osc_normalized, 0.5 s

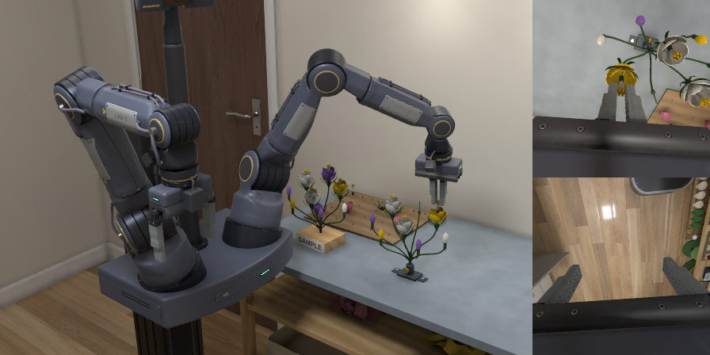R 359 -338 416, 0 0 -100, 0 100 0, 110. L 437 466 245, -3 14 -99, -98 -18 0, 11. Base. Camera 1239 -1062 973, -63 68 -36, 74 67 -4

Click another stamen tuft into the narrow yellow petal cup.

[0.000, 0.000, 0.000, 0.000, 0.000, 0.000, -1.00, -0.003, 0.000, -0.036, 0.001, 0.002, -0.190, 0.87, 0.000, 0.000, 0.000]
